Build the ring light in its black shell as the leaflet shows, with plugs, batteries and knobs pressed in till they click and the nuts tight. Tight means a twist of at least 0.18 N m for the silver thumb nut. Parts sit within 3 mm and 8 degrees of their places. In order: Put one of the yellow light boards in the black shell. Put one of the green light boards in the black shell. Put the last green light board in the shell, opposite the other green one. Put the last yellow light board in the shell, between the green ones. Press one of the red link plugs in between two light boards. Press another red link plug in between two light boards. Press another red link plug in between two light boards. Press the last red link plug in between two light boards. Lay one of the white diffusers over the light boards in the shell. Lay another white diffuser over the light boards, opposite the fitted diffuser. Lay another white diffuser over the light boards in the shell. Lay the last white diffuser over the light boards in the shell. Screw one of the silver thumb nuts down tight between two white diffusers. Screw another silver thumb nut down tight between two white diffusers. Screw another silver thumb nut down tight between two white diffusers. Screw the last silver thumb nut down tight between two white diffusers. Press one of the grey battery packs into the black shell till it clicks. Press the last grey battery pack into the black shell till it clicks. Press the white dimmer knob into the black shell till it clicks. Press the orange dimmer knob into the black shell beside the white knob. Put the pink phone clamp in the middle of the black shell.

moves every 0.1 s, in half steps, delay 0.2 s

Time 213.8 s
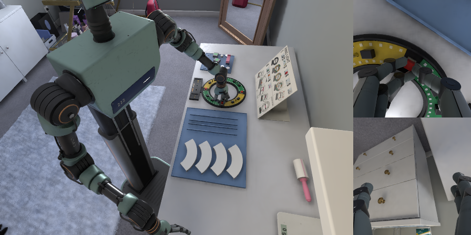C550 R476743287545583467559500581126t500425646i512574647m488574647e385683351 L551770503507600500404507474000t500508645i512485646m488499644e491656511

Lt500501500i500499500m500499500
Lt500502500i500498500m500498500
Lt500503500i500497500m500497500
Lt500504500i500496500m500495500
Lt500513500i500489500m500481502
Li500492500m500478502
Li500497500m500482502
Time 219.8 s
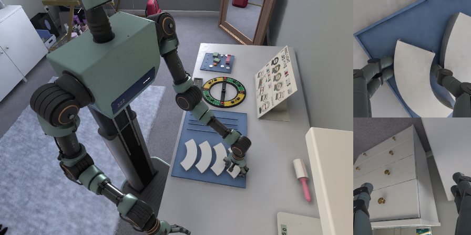C550 R476743287545583468559500581126t500425646i512574647m488574647e385683351 L552770380500600500422500562062t500540645i512461647m488461647e497677426

Lt500495500i500505500m500505500
hold
Lt500495500i500505500m500505500
Lt500495500i500505500m500505500
Lt500499500i500501500m500501500
Lt500493499i500506499m500505499
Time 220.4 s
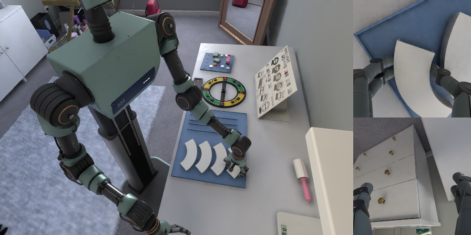C550 R476743287545583468559500581126t500425646i512574647m488574647e385683351 L552770380500600500422500562053t500536645i512465647m488466647e497677426

Lt500485497i500511498m500511498
Lt500479495i500516497m500516497
L500494500m500515497
L500486500t500479495i500517497m500517497
L499472502500498500500
L497452505500496500500
L500442521500482500500
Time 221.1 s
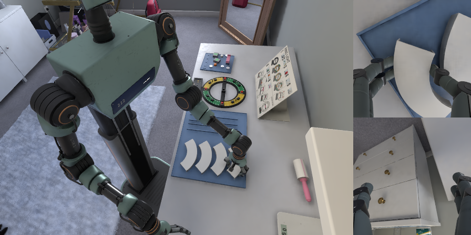C550 R476743287545583468559500581126t500425646i512574647m488574647e385683351 L552767380500600500422500562051t500534645i512466647m488467647e496677427

L506446548500456500500
L513462577500432500500
L515480594500418500500
L517494604500408500500
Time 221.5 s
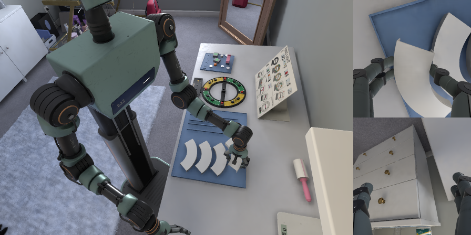C550 R475743287545583468559500581126t500425646i512574647m488574647e385683351 L553757389500600500407500536051t500534645i512466647m488467647e491681436

L516500609500406500500
L518500610500408500500
L517498607500408500500
L517498607500408500500
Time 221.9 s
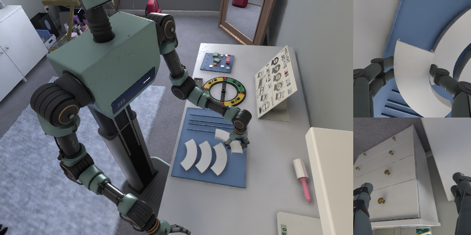C550 R476743287545583468559500581126t500425646i512574647m488574647e385683351 L557756409500600500403500476051t500535645i512466647m488467647e491683450

L517498611500406500500
L516498609500406500500
L516498609500406500500
L517498604500408500500
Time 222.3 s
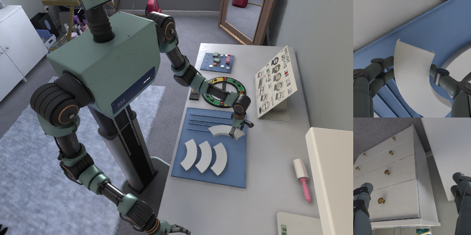C550 R476743287545583468559500581126t500425646i512574647m488574647e385683351 L561756433501600500440500420051t500535645i512466647m488467647e494680470

L517498604500406500500
L514498596500412500500
L512498579500426500500
L508496561500440500500
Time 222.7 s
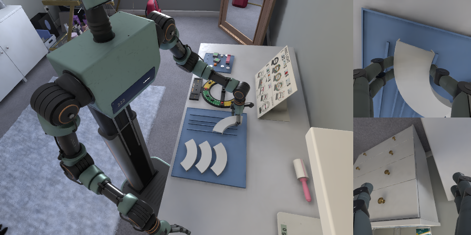C550 R476743287545583468559500581126t500425646i512574647m488574647e385683351 L565756457500600500513500401051t500535645i512466647m488467647e498670491

L503496540500458500500
L502498526500476500500
L499498511500490500500
hold
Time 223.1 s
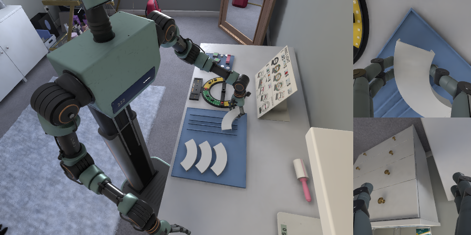C550 R476743287545583467559500581126t500425646i512574647m488574647e385683351 L567756467500600500544500410051t500535645i512466647m488467647e500666496

hold
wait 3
L496498498
hold
hold
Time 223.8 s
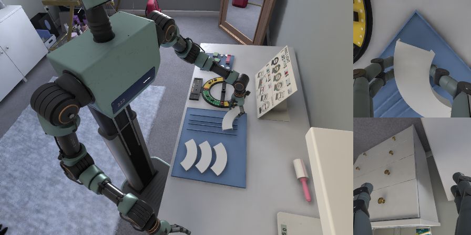C550 R476743287545583467559500581126t500425646i512574647m488574647e385683351 L567756468500600500546500411051t500535645i512466647m488467647e500666497

hold
B499502503
B497507514
B494514529
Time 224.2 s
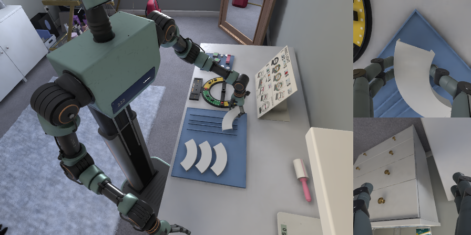C550 R476743287545583468558500581126t500425646i512574647m488574647e385683351 L567756468500600500546500411051t500535645i512466647m488467647e500666498

B491521545
B488527556
B486531564
B485533568
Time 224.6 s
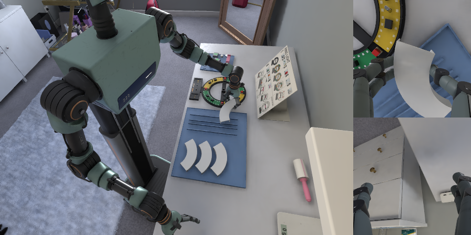C550 R493743303548583474548500588126t500425646i512574647m488574647e395683356 L561756494500600500557500417051t500535645i512466647m488467647e490666515

B485532568
B485530564
B488526555
B491520543
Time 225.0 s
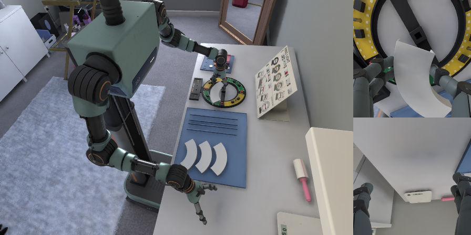C550 R516743336553583483529500596126t500425646i512574647m488574647e410683367 L544756536500600500572500431051t500535645i512466647m488467647e471666542

B494512527
B497505512
L499494493
hold
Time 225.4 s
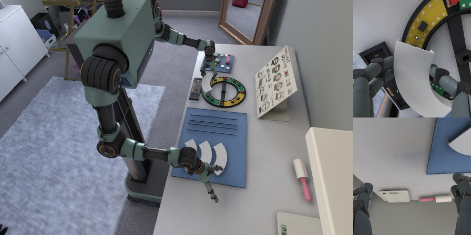C550 R524743351554583488521501598126t500425646i512574647m488574647e415683372 L534756553500600499578499437051t500534645i512466647m488467647e461666552

hold
hold
hold
hold
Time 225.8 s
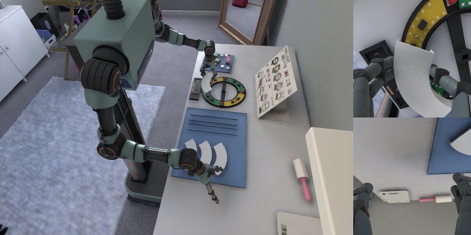C550 R524743350554583489521500598126t500425646i512574647m488574647e415683372 L534756552500600500578500437051t500535645i512466647m488467647e461666552

hold
hold
L502508496498500504500
L504520497495500504500
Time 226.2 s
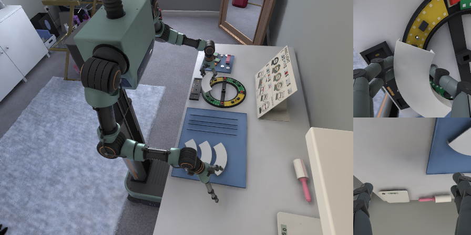C550 R524743350554583488521500598126t500425646i512574647m488574647e415683372 L534756552500600500578500437051t500535645i512466647m488467647e461666552

L504522497
L499518497499500502500
L498508499
hold
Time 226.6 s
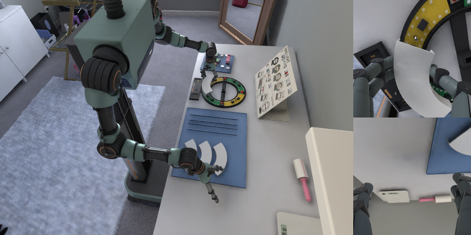C550 R524743350554583488521500598126t500425646i512574647m488574647e415683372 L535761552498600498578500437051t500535645i512466647m488467647e464668548

hold
hold
L498500499
L497504501
L499506502
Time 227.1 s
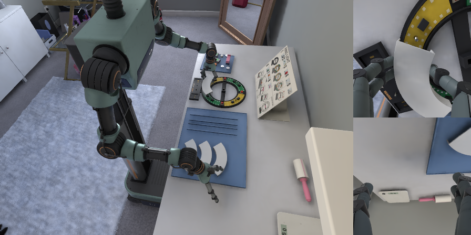C550 R524743350554583488521500598126t500425646i512574647m488574647e415683372 L535761552497600498578501437051t500535645i512466647m488467647e464669548

L500508500
L498508499
L498510499
L498510499
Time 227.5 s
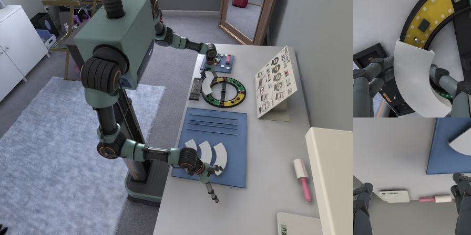C550 R524743350554583488521500598126t500425646i512574647m488574647e415683372 L535763552497600498578501437051t500535645i512466647m488467647e465670546

L498510499
L498508499
L497508501
L498508499
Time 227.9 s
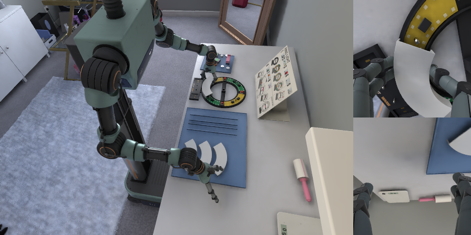C550 R524743350554583488521500598126t500425646i512574647m488574647e415683372 L535766552497600498578501437051t500535645i512466647m488467647e466671545

L498508499
L498508499
L498510499
L498510499
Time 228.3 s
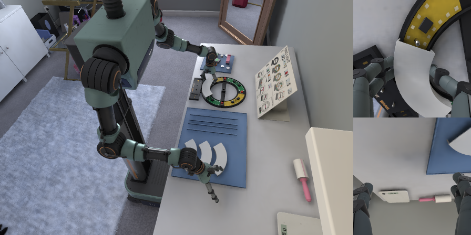C550 R524743350554583488521500598126t500425646i512574647m488574647e415683372 L535768552497600498578501437051t500534645i512466647m488467647e467671544

L498508499
L498504499
hold
hold
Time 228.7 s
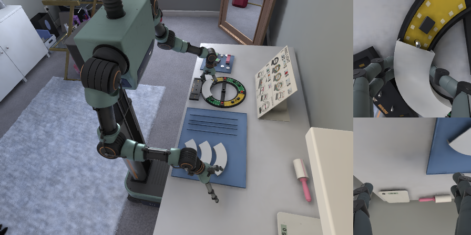C550 R524743350554583488521500598126t500425646i512574647m488574647e415683372 L535771552498600498578501437051t500534645i512466647m488467647e469672542

Lt500487497i500510498m500510498
Lt500498500i500502500m500502500
Lt500501500i500499500m500499500
Lt500502500i500498500m500498500
Lt500503500i500497500m500497500
Lt500504500i500496500m500495500
Lt500504500
Lt500502500i500498500
L498494499m500499500
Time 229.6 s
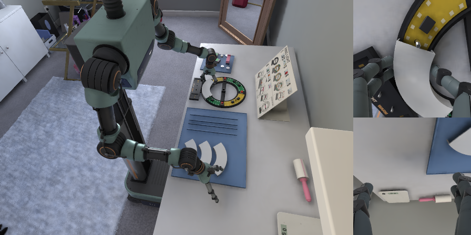C550 R524743350554583488521500598126t500425646i512574647m488574647e415683372 L535771552497600498578501437061t500540645i512461647m488461647e469672542

L498486499
L498474499
L497456496500504500500
L498446483498518499500
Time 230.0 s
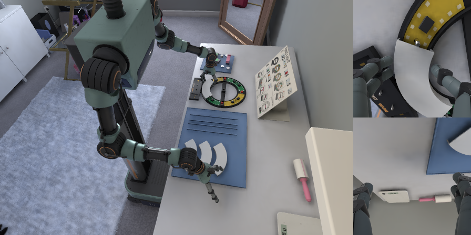C550 R524743350554583488521500598126t500425646i512574647m488574647e415683372 L535768552497600498578501437063t500540645i512461647m488460647e467671544

L498448453498548499500
L498462424500576500500
L498482406501590498500
L501494394501600498500
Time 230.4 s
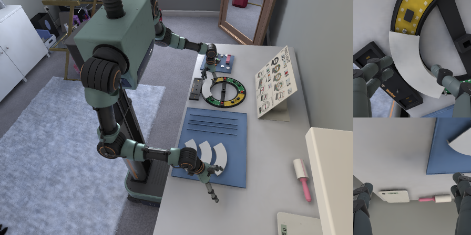C550 R524743351554583488521500598126t500425646i512574647m488574647e415683372 L535758543497600499553500415063t500540645i512461647m488460647e462671546

L501498392501600498500
L501498389498602499500
L498498385498602499500
L500498386499600497500
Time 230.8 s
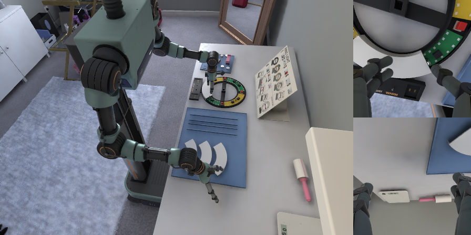C550 R524743350554583488521500598126t500425646i512574647m488574647e415683372 L535758519498600500480500402063t500540645i512461647m488460647e460679531

L500498382499602497500
L499498388500596500500
L500498402500584500500
L501498423498566499500
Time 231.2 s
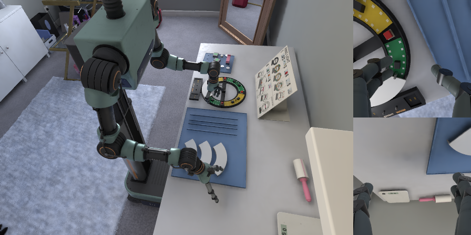C550 R524743350554583488521500598126t500425646i512574647m488574647e415683372 L535758495500600501420500441063t500540645i512461647m488460647e459685510

L498500449498546499500
L498498470500528500500
L498498487500514500500
hold
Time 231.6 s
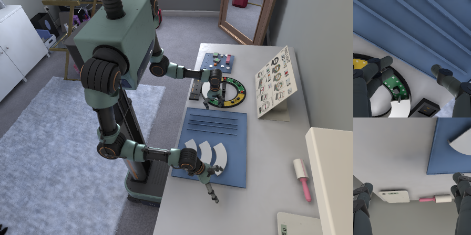C550 R524743350554583488521500598126t500425646i512574647m488574647e415683372 L536757482500600500403500474063t500540645i512461647m488460647e459685498

hold
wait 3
L499500502
L498500504
hold
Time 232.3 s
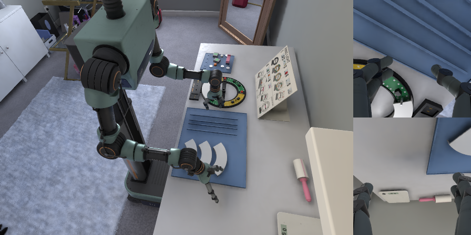C550 R524743350554583488521500598126t500425646i512574647m488574647e415683372 L535757482500600500403500476063t500540645i512461647m488460647e459685498

hold
hold
B500500498
B500500492
B501501482
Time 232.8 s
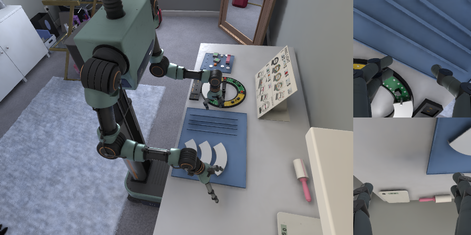C550 R524743350554583488521500598126t500425646i512574647m488574647e415683372 L535758482500600500403500476063t500540645i512461647m488460647e459685499

B502501471
B502501460
B502501450
B503502441
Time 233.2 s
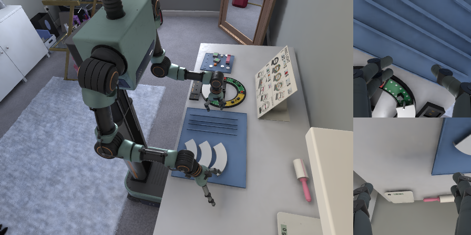C550 R520743346553583486526500597126t500425646i512574647m488574647e412683373 L537758477500600500402500481063t500540645i512461647m488460647e462685497

B503502436
B504502429
B504502426
B504502420
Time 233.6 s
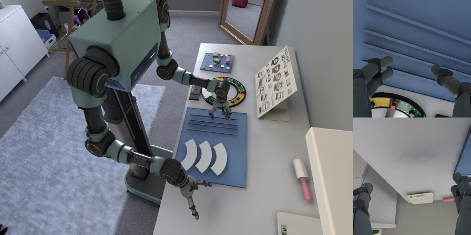C550 R502743331550583477542500591126t500425646i512574647m488574647e401683376 L542758457500600500400500498063t500540645i512461647m488460647e471685490

B504502421
B504502422
B504502423
B503502426
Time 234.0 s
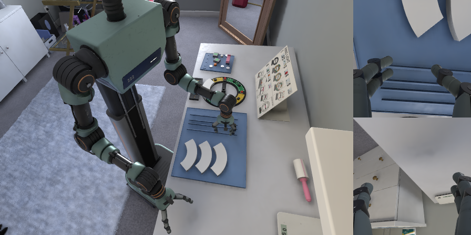C550 R472743315542583465564500577126t500425646i512574647m488574647e384683386 L544758427500600500403500524063t500540645i512461647m488460647e484685475

B503502431
B503502438
B503502444
B502501453
